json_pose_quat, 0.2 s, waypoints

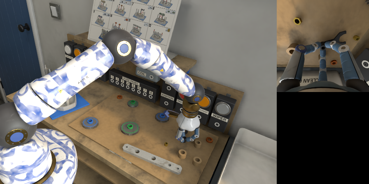R 562 -309 32, 13 0 -99, 95 -29 12, 12, tips 0 -14 146, 13 7 147, -12 7 146. Base. Camera -122 -467 685, 72 43 -55, 54 -84 7
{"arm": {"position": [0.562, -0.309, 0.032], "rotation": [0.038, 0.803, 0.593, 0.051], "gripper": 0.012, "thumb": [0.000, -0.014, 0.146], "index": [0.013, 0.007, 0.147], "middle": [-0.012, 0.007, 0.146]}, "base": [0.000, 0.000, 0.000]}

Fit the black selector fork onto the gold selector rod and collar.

{"arm": {"position": [0.561, -0.307, 0.045], "rotation": [0.040, 0.801, 0.595, 0.052], "gripper": 0.000, "thumb": [0.000, -0.004, 0.142], "index": [-0.001, -0.001, 0.139], "middle": [0.000, 0.000, 0.139]}}
